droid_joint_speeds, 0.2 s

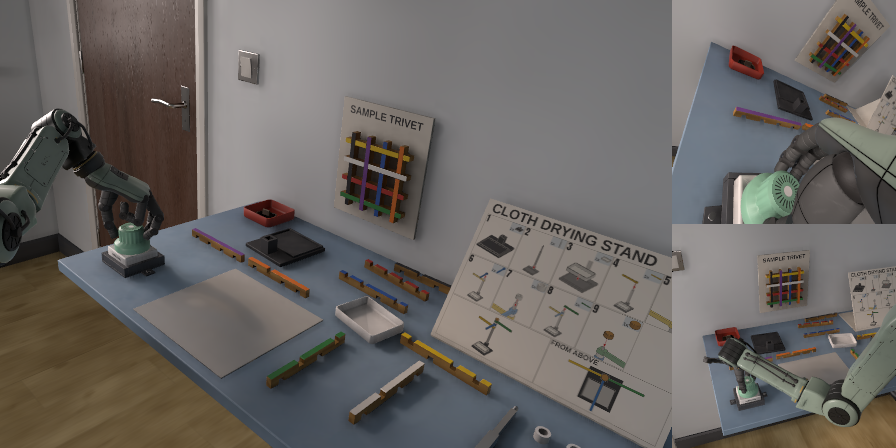R joints -45 14 93 -37 -98 73, 526 274 884, 0 0 -100, 81 -59 0, 50, tips 18 21 148, 32 90 150, 8 91 150, -13 50 68. Torso joints 723. Base. Camera -64 -728 1421, 74 54 -40, 62 -78 9

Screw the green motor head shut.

[0.00, 0.00, 0.00, 0.00, 0.00, 0.00, 0.48, 0.001, -0.027, 0.000, -0.005, 0.028, 0.000, -0.001, 0.032, 0.001, 0.000, -0.004, 0.021, 0.000, 0.000, 0.000, 0.00]
